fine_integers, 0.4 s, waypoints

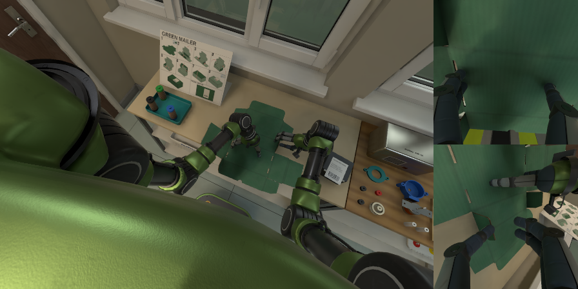R 537 -101 104, 6 68 -73, 3 73 68, 33, tips 0 -28 146, 12 22 147, -12 22 147. L 461 33 16, -9 0 -100, 3 -100 -1, 126, tips 0 76 145, 12 -74 146, -12 -74 146. Base. Camera 85 25 909, 35 17 -92, 43 -90 0
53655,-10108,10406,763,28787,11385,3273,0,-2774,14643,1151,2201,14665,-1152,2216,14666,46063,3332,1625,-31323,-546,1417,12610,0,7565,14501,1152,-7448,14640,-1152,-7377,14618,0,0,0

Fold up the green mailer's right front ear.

44749,-14888,8510,8089,23880,9766,2855,0,-2344,14597,1151,2233,14626,-1151,2279,14627,44691,3261,1144,-31385,69,1393,11791,0,7298,14653,1151,-6449,15040,-1151,-7383,14612,-1,-7,-3
